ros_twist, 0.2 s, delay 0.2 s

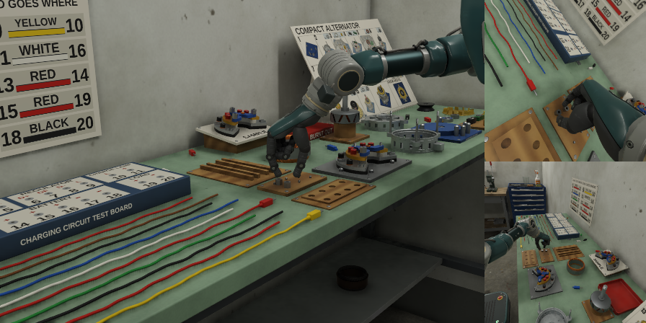R 522 -69 36, 0 0 -100, 87 49 0, 11, tips 15 28 124, 15 66 126, 7 44 74, -10 40 66, -22 40 59. Base. Camera -178 815 368, 66 -71 -27, -74 -67 -4

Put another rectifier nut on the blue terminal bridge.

twist: {linear: {x: 0.003, y: -0.002, z: -0.029}, angular: {x: 0.00, y: 0.00, z: 0.00}}
gripper: {position: 0.011}
thumb: {thumb_x: 0.000, thumb_y: 0.000, thumb_z: 0.000}
index: {index_x: 0.000, index_y: 0.000, index_z: 0.000}
middle: {middle_x: 0.000, middle_y: 0.000, middle_z: 0.000}
ring: {ring_x: 0.000, ring_y: 0.000, ring_z: 0.000}
little: {little_x: 0.000, little_y: 0.000, little_z: 0.000}
cmd_vel: {linear: {x: 0.000, y: 0.000}, angular: {z: 0.00}}
